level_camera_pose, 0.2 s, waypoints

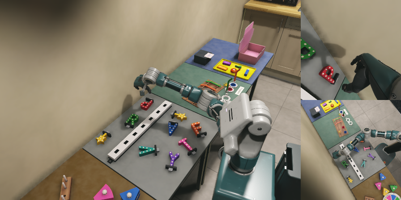R -75 901 1170, 21 89 39, -88 0 48, 47, tips 15 4 125, 15 89 126, 6 43 75, -10 40 67, -22 39 60. Base. Camera 1045, -2 64 77, 100 4 0
R481725543521589539412500548047t500500500i500500500m500500500r500500500l500500500 B500500500

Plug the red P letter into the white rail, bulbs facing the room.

R481733543522589539413500549046i500499499
